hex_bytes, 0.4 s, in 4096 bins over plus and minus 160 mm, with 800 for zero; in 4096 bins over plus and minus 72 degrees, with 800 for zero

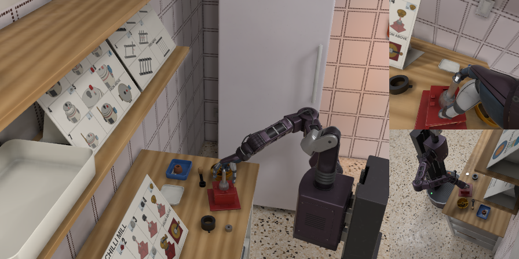R 95 1163 1462, -20 92 -35, -92 -5 40, 69, tips 12 -2 105, 20 80 105, 6 80 105, -8 33 56, -18 33 50. Base. Camera 1281, -1 53 85, 100 3 0

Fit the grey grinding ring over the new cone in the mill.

94582A514800800800240800800800800800800800800800800800800800800800800800800
